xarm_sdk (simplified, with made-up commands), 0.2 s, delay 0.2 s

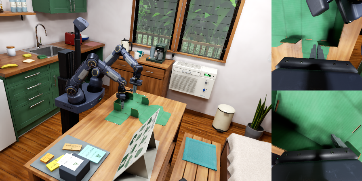R 458 -32 13, 3 -1 -100, 62 -78 2, 100. L 520 114 104, 0 -11 -99, -100 1 0, 3. Base. Camera 1082 -1385 899, -31 84 -44, 92 39 10
right.set_servo_cartesian([458.2, -31.8, 13.4, 178.7, -1.0, 38.6])
right.set_gripper_position(770)
left.set_servo_cartesian([519.5, 114.1, 104.3, -179.9, -6.1, -90.6])
left.set_gripper_position(26)
base.move(0.0, 0.0, 0.0)

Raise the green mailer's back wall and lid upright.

right.set_servo_cartesian([456.4, -32.3, -2.1, 180.8, -0.7, 38.9])
right.set_gripper_position(777)
left.set_servo_cartesian([617.6, 112.1, 103.2, -179.9, -5.8, -90.7])
left.set_gripper_position(557)
base.move(-0.1, 0.1, 0.0)
